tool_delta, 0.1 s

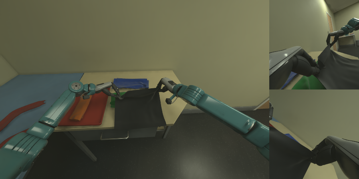R 149 401 460, -28 85 44, -20 -50 84, 0, tips 16 41 125, 23 51 126, 4 48 126. L -102 421 427, 67 74 -8, -56 42 -71, 0, tips 14 -39 125, 19 -51 126, 4 -49 126. Base. Head 0 41. Camera 1326, 0 66 75, 100 0 0

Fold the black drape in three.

R500500500500500500501t502522491i497486494m501492496 L500500500501501500500t503476490i500514494m501508496 B500500500
